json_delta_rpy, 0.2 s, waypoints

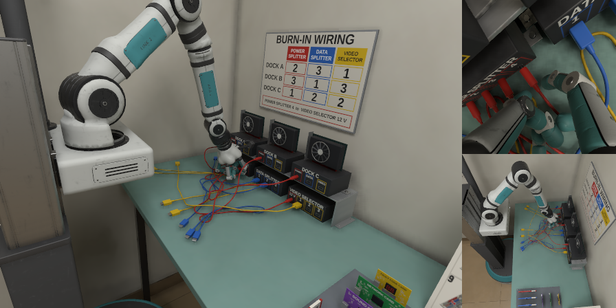R 591 92 828, 49 0 -87, -87 0 -49, 39, tips 0 28 100, 17 -6 147, 16 22 108, -16 22 108, -17 -5 146. Base. Camera -43 -704 1305, 56 75 -36, 81 -58 6

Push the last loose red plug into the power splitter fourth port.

{"arm": {"position": {"x": 1.7, "y": 0.3, "z": -7.0}, "rotation": {"roll": 0.0, "pitch": 0.0, "yaw": 0.1}, "grip": 0.24, "thumb": {"thumb_x": 0.0, "thumb_y": -0.3, "thumb_z": -0.5}, "index": {"index_x": -0.3, "index_y": -0.2, "index_z": -0.5}, "middle": {"middle_x": -0.1, "middle_y": 0.0, "middle_z": 0.0}, "ring": {"ring_x": -0.3, "ring_y": -0.3, "ring_z": 0.1}, "little": {"little_x": -0.4, "little_y": 0.0, "little_z": 0.2}}}
